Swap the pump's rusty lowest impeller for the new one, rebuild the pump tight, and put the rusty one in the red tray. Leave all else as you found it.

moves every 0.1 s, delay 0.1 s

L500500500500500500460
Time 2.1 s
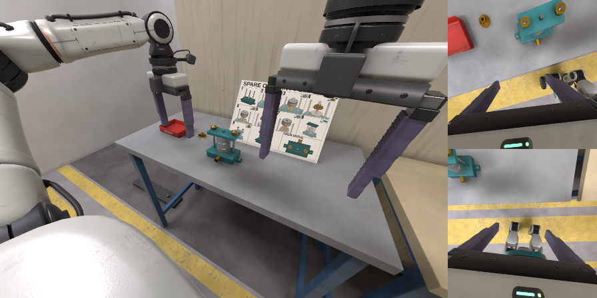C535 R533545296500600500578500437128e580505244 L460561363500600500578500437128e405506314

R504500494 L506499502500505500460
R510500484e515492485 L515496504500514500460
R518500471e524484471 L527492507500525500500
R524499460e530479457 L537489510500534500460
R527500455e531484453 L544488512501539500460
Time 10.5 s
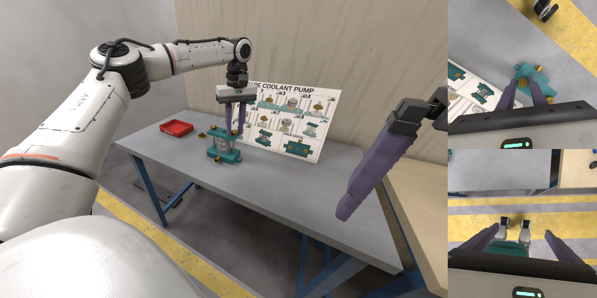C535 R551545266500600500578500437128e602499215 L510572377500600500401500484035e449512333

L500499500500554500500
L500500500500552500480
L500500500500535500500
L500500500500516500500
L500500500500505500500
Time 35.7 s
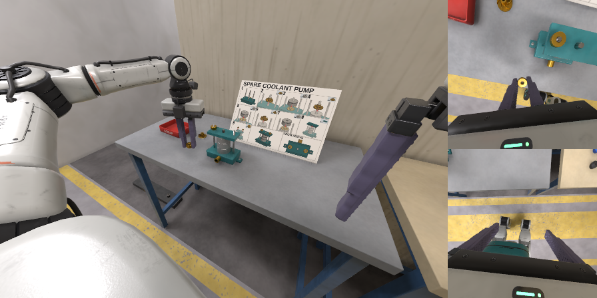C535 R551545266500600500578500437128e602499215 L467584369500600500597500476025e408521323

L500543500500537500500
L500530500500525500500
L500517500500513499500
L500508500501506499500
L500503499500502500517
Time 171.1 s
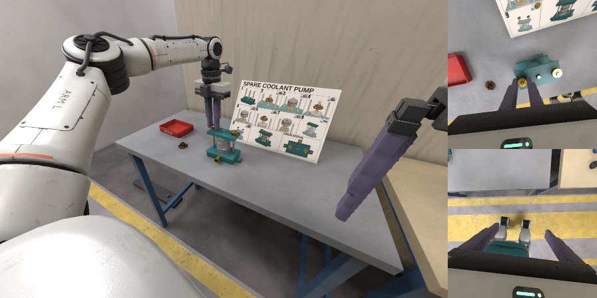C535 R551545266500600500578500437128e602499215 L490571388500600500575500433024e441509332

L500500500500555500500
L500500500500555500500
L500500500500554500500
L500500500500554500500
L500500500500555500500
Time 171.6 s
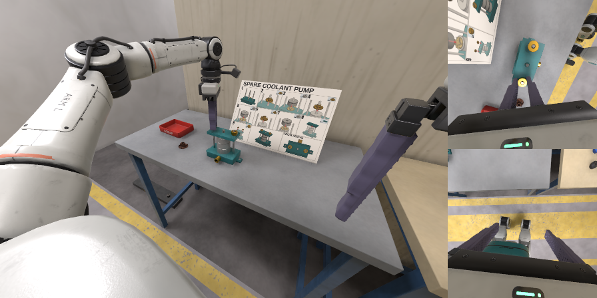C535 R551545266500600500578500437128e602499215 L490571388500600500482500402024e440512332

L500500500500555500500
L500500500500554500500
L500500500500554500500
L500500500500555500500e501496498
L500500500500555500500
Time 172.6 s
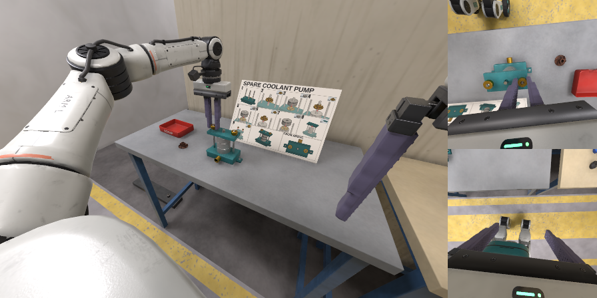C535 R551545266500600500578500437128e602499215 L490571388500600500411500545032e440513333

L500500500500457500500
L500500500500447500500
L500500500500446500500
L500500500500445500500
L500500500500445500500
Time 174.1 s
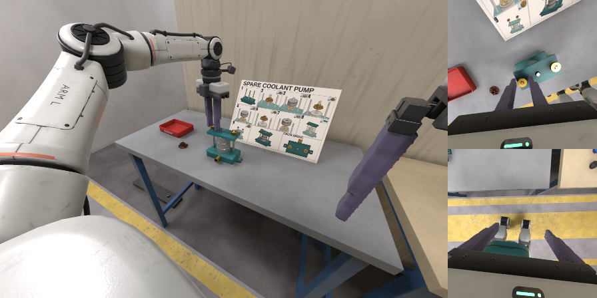C535 R551545266500600500578500437128e602499215 L490571388500600500582501443034e442505330

L500500500500446499500
L500500500500445499500
L500500500499445500500
L500500500499445500500e501499499
L500500500500445500500
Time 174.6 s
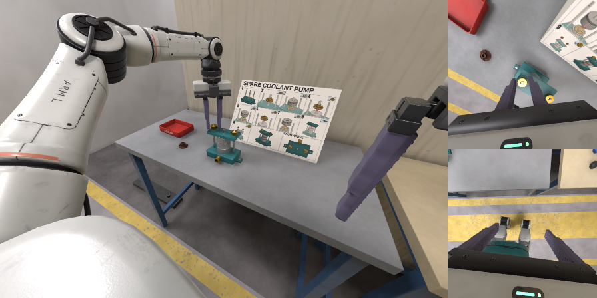C535 R551545266500600500578500437128e602499215 L490571388500600500595500532034e444503329

L499500500500445500500e498501501
L500500499500446500500
L500501500500446500500
L500500500500445500500e500501500
L500499500500448500480
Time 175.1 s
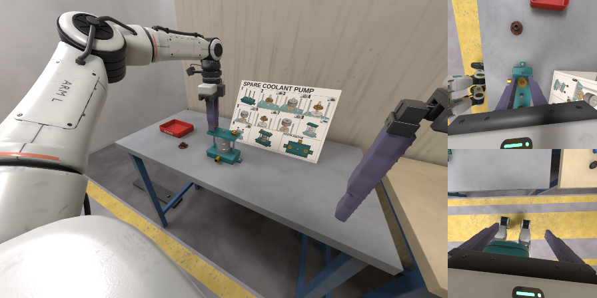C535 R551545266500600500577500437128e602499215 L490571388500600500511500599034e444503329

L500500500500465500500
L501499500500484500500
L500500500500495500500
hold
hold
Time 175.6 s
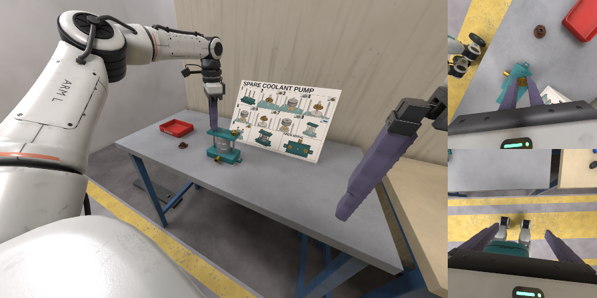C535 R551545266500600500578500437128e602499215 L490571388500600500477500597024e444503328

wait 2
L499501500500523500500
L499501500500546500500
L499501500500554500500
L499501500500554500500
L500501500500555500500
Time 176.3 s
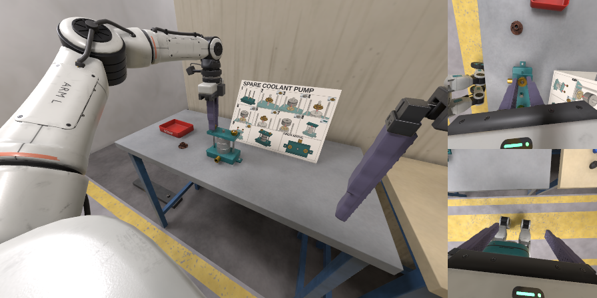C535 R551545266500600500578500437128e602499215 L490571388500600500540500591024e443504329

L499501500500555500500
L500501500500555500500
L500501501500554500500
L500501501500554500500
L500501501500555500500
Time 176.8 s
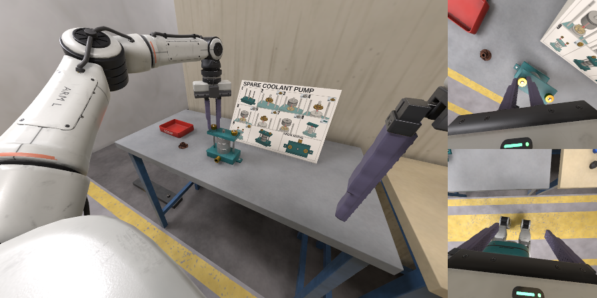C535 R551545266500600500578500437128e602499215 L490571388500600500599500512024e442507331

L500501501500555500500
L500501501500555500500
L500501501500555500500
L500501501500555500500
L500501500500554500500
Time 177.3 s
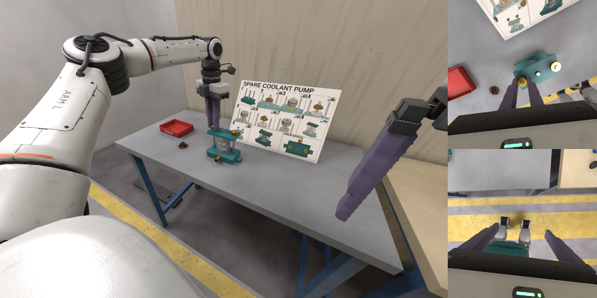C535 R551545266500600500578500437128e602499215 L490571388500600500561500421024e440510332

L500501500500554500500
L501501500500555500500
L501501500500555500500
L501501500500555500500
L500501500500555500500
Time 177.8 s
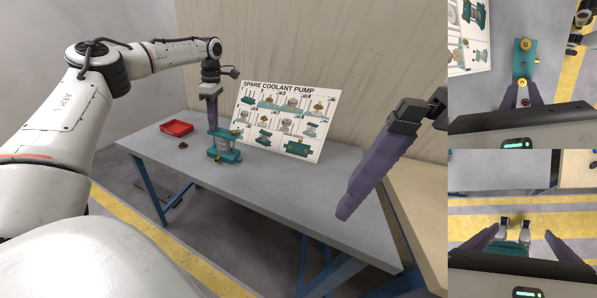C535 R551545266500600500578500437128e602499215 L490571388500600500463500407024e440512332

L500501500500555500500
L500501500500555500500
L500501499500555500500e501498500
L500501499500554500500
L500501499500554500500e500497499
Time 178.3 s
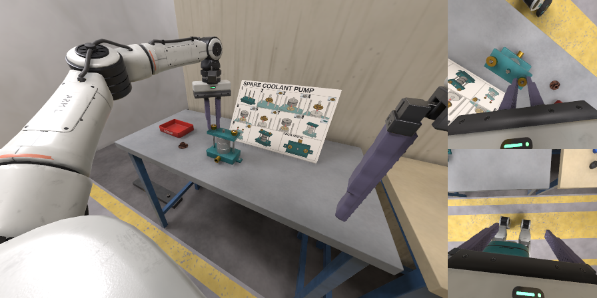C535 R551545266500600500578500437128e602499215 L490571388500600500401500484024e439513333

L500501499500552500515
L500501499500535500510
hold
L500501499500482500500
L500500500500457500500
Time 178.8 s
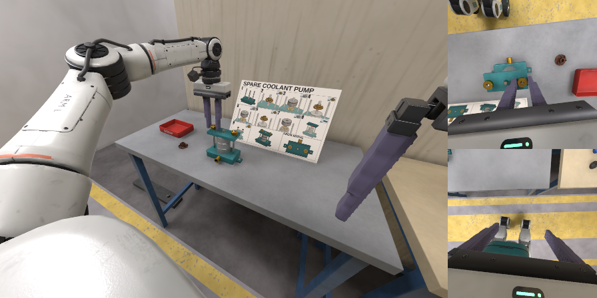C535 R551545266500600500578500437128e602499215 L490571388500600500406500534034e439512333

L500499500500447500500
L500499500500445500500
L500500500500445500500
L501500500500445500500
L501500500500446500500
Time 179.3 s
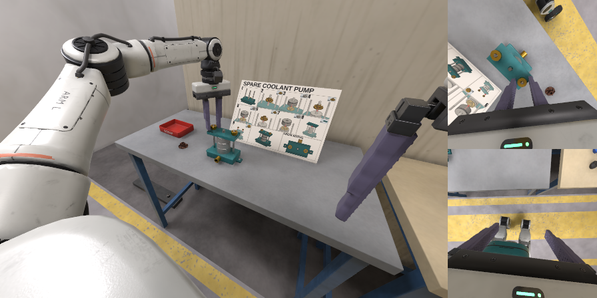C535 R551545266500600500578500437128e602499215 L490571388500600500422500437034e440510332

L500500500499446500500
L499500500500445500500
L500500500500445500500
L500500500500445500500
L500500500500445500500
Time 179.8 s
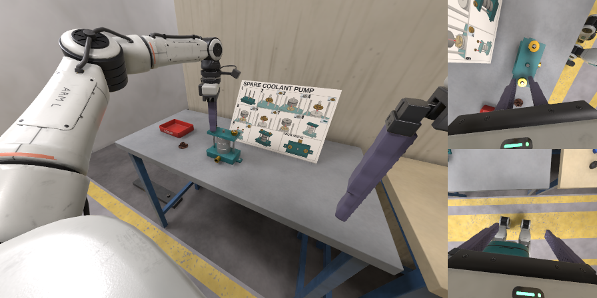C535 R551545266500600500578500437128e602499215 L490571388500600500514500401034e441507331

L500499500500446500500
L500500500500446500500
L500500500500445500500
L500500500500445500500
L500500500500445499500
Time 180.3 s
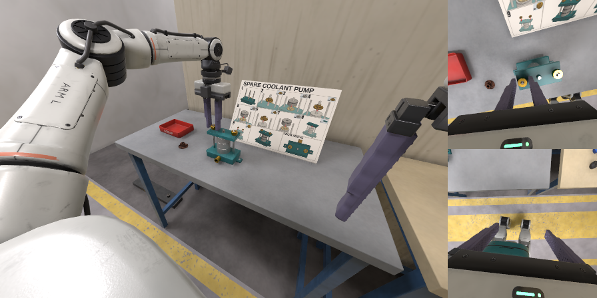C535 R551545266500600500578500437128e602499215 L490571388500600500588500452034e443505329

L500500500500445499500
L500500500500445500500e501501501
L500500500500446500500
L500500500500446500500e500501500
L500499500500445500500
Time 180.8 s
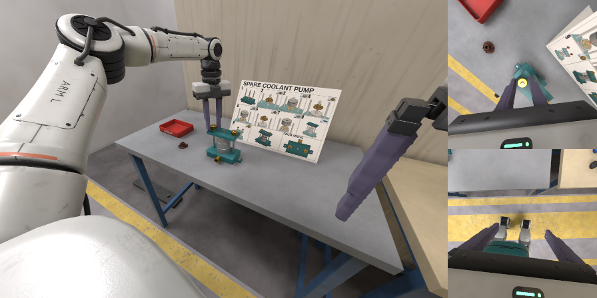C535 R551545266500600500578500437128e602499214 L490571388500600500586500551034e443504329

L500500500500445500500
L500500500500445499500e498501501
L500500500500445499500
L499501500500449500480
L501500500500466500500
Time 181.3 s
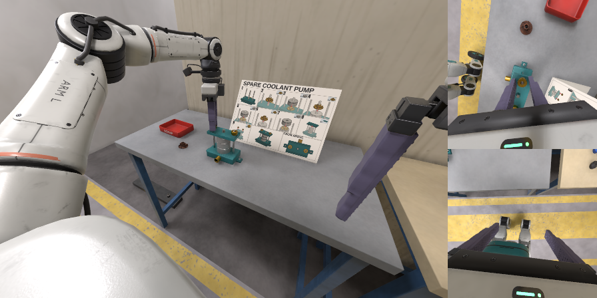C535 R551545266500600500578500437128e602499214 L490571388500600500491500600034e444502328

L500500500500484500500
L500500500500494500500
hold
hold
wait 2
L500500500500523500500
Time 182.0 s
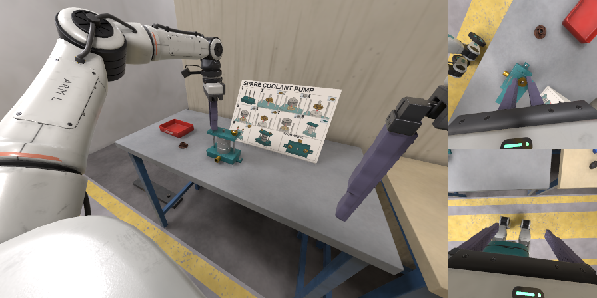C535 R551545266500600500578500437128e602499215 L490571388500600500476500597025e445502328

L500500500500547500500
L500500500500555500500
L500500500500554500500
L500500500500554500500
L500500500500555500500
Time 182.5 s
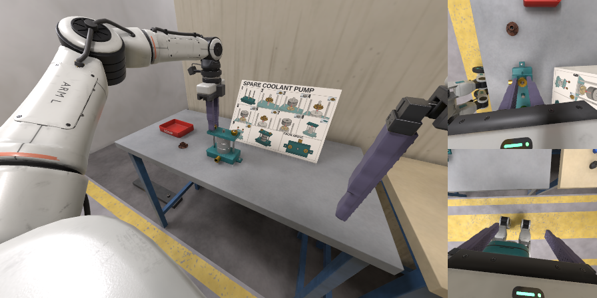C535 R551545266500600500578500437128e602499215 L490571388500600500549500587025e443505329

L500500500500555500500
L500500500500555500500
L500500500500555500500
L500500500500555500500
L500500500500555500500
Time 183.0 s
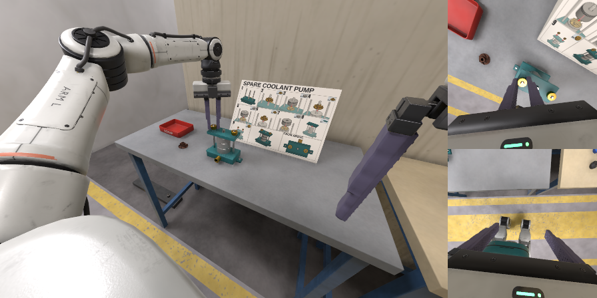C535 R551545266500600500578500437128e602499215 L490571388500600500600500502025e441508331

L500500500500555500500
L500500500500555500500
L500500500500554500500
L500500500500554500500
L500500500500555500500
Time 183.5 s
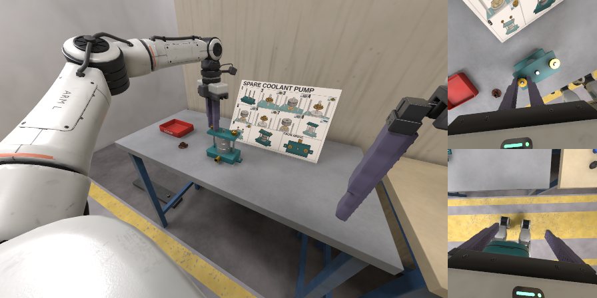C535 R551545266500600500578500437128e602499215 L490571388500600500553500415025e440510332

L500500500500555500500
L500500500500555500500
L500500500500555500500
L500500500500555500500
L500500500500555500500e499499499
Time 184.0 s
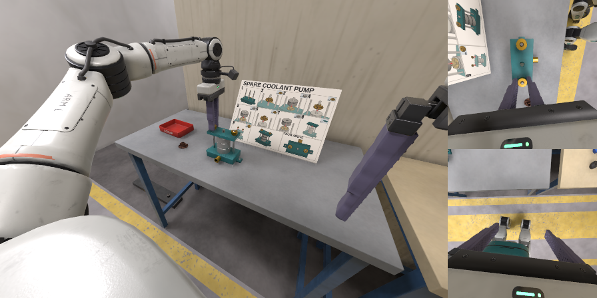C535 R551545266500600500578500437128e602499215 L490571388500600500454500411025e440512333

L500500500500555500500
L500500500500555500500
L500500500500555500500
L500500500500555500500
L500500500500551500515
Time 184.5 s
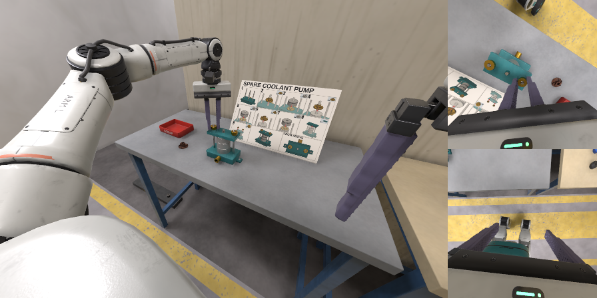C535 R551545266500600500578500437128e602499215 L490571388500600500400500505025e440513333

L500500500500534500509
hold
L500500500500483500500
L500500500500458500500
L500500500500448500500e502492497
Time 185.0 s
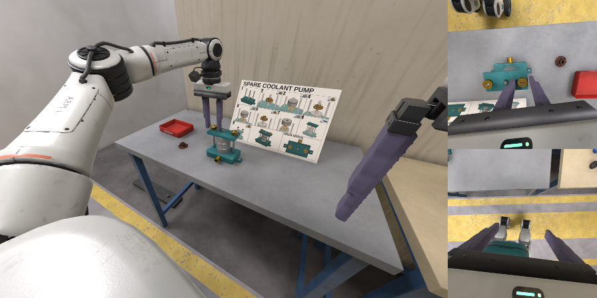C535 R551545266500600500578500437128e602499215 L490571388500600500403500526034e440513333

L500500500500446500500
L500499500500446500500
L500500500500446500500
L500500500500446500500
L500500500500446500500
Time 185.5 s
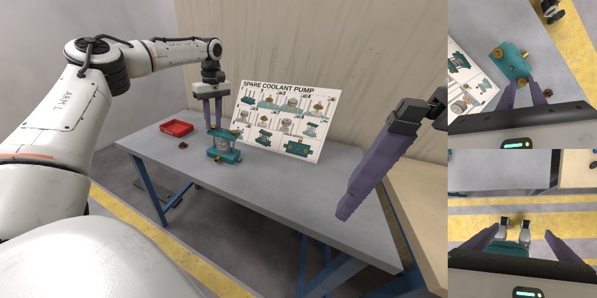C535 R551545266500600500578500437128e602499215 L490571388500600500421500439034e440510332

L500500500500446500500
L500500500500446500500
L500500500500446500500
L500500500500446500500
L500500500500446500500
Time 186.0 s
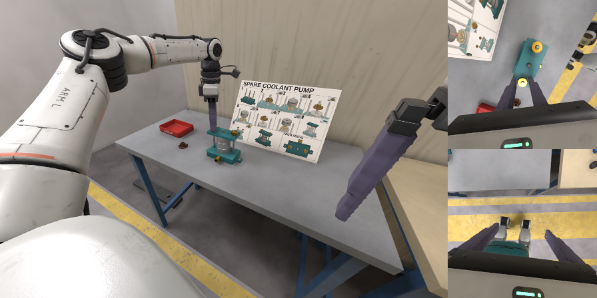C535 R551545266500600500578500437128e602499215 L490571388500600500511500401034e441508331

L500500500500446500500
L500500500500446500500
L500500500500447500500
L500499500500447500500
L500500500500446499500
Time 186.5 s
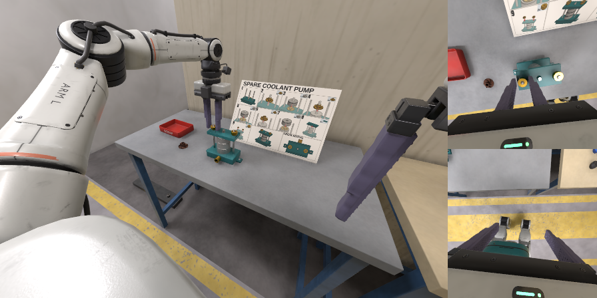C535 R551545266500600500578500437128e602499215 L490571388500600500594501466034e443504329

L500500500500446500500
L500500499499446500500e502499499
L501499500500446500500e499502501
L500500500500446500500
L499501500500446500500e499500500
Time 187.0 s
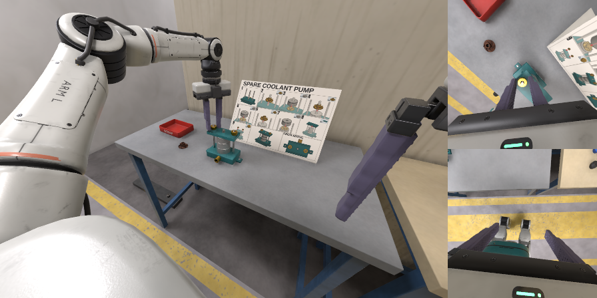C535 R551545266500600500578500437128e602499215 L490571388500600500584500555034e444504329

L500500500500449500480e497503500
L500500500500466499500
L500500500500484500500
L500500500500495500500
hold
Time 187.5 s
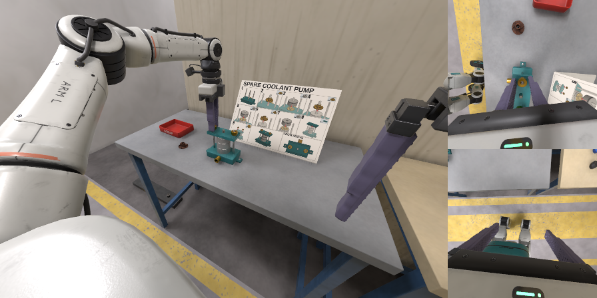C535 R551545266500600500578500437128e602499215 L490571388500600500526500597034e443504329

hold
hold
hold
L500500500500521500500
L500501500500542500500
L500501500500549500500
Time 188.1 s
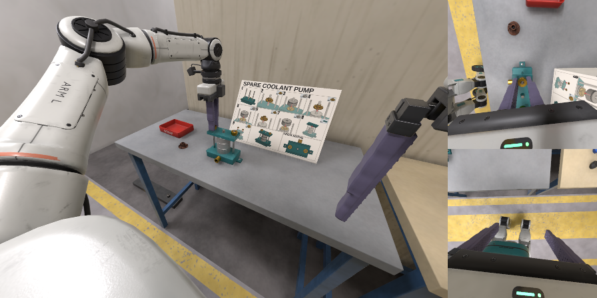C535 R551545266500600500578500437128e602499215 L490571388500600500545500589024e443504329

L500501500500550500500
L500501500500550500500
L500500500500550500500
L500500500500550500500
L500500500500550500500
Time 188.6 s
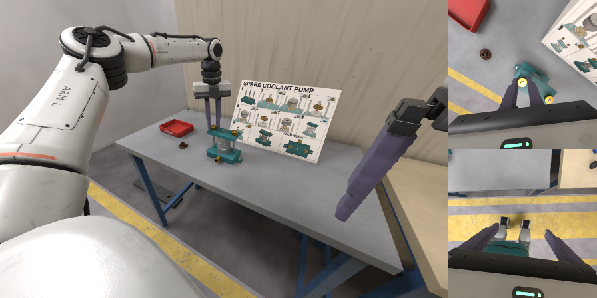C535 R551545266500600500578500437128e602499215 L490571388500600500599500516024e442507330

L500501500500550500500
L500501500500550500500
L500501500500550500500
L500501500500551500500
L500501500500551500500
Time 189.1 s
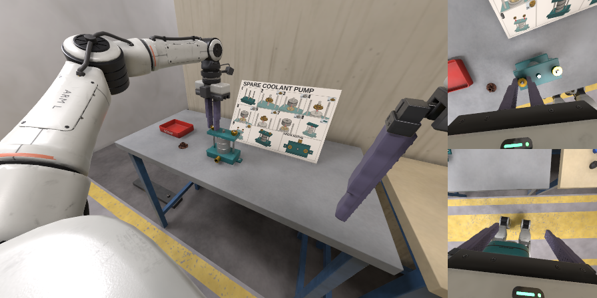C535 R551545266500600500578500437128e602499215 L490571388500600500570500429024e441509332

L500500500500550500500
L500500500500550500500
L500500500500550500500
L500500500500550500500
L500501500500547500500
